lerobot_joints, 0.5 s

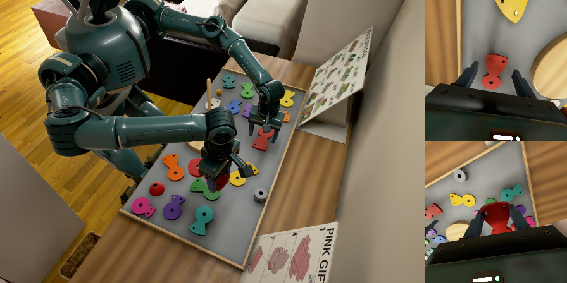R joints 116 40 -115 74 -69 88 41, 550 -286 937, 1 0 -100, -22 -98 0, 55. L joints 98 -7 -123 36 -58 77 -54, 601 13 808, 0 0 -100, -100 2 0, 74. Torso joints 269. Base. Camera 682 -642 1564, -25 58 -78, 92 38 -1
{"right_j1.pos": 116.2, "right_j2.pos": 40.1, "right_j3.pos": -115.5, "right_j4.pos": 73.8, "right_j5.pos": -69.0, "right_j6.pos": 88.0, "right_j7.pos": 41.5, "right_grip.pos": 50, "left_j1.pos": 97.5, "left_j2.pos": -6.8, "left_j3.pos": -123.3, "left_j4.pos": 36.2, "left_j5.pos": -57.6, "left_j6.pos": 77.0, "left_j7.pos": -54.0, "left_grip.pos": 67, "t1.pos": 269.1, "forward.pos": 0.0, "left.pos": 0.0, "turn_left.pos": 0.0}

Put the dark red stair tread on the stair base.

{"right_j1.pos": 120.8, "right_j2.pos": 38.9, "right_j3.pos": -106.7, "right_j4.pos": 81.8, "right_j5.pos": -66.9, "right_j6.pos": 97.0, "right_j7.pos": -5.8, "right_grip.pos": 41, "left_j1.pos": 97.6, "left_j2.pos": -6.7, "left_j3.pos": -123.3, "left_j4.pos": 36.4, "left_j5.pos": -57.6, "left_j6.pos": 77.0, "left_j7.pos": -54.0, "left_grip.pos": 67, "t1.pos": 269.0, "forward.pos": 0.0, "left.pos": 0.0, "turn_left.pos": 0.0}
